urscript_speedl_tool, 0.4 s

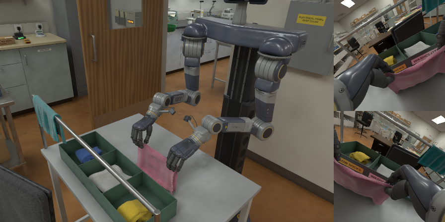R -89 669 934, -7 94 -34, -70 -29 -66, 3, tips 16 35 124, 22 53 126, 4 53 125, -12 54 121, -27 55 109. L 41 668 798, -35 93 -4, 70 29 65, 2, tips 16 -36 124, 22 -53 126, 4 -54 126, -12 -52 121, -27 -49 109. Base. Camera 794, 2 46 89, 100 -4 0

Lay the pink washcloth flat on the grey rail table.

speedl(in_tool([-0.008, -0.092, 0.043, -0.09, 0.01, -0.02]), a=5) # right
rq_move(255) # right
set_thumb([0.000, 0.000, 0.000]) # right
set_index([0.000, 0.000, 0.000]) # right
set_middle([0.000, 0.000, 0.000]) # right
set_ring([0.000, 0.000, 0.000]) # right
set_little([0.000, 0.000, 0.000]) # right
speedl(in_tool([-0.008, 0.091, 0.045, 0.09, 0.00, 0.02]), a=5) # left
rq_move(255) # left
set_thumb([0.000, 0.000, 0.000]) # left
set_index([0.000, 0.000, 0.000]) # left
set_middle([0.000, 0.000, 0.000]) # left
set_ring([0.000, 0.000, 0.000]) # left
set_little([0.000, 0.000, 0.000]) # left
set_base([0.000, 0.000, 0.000])
